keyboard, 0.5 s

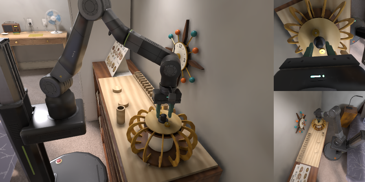R 135 458 600, 0 100 0, -99 0 -10, 42. Base. Camera 655, 2 49 87, 100 -4 0

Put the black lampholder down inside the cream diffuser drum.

> a33 r72 w50 z18
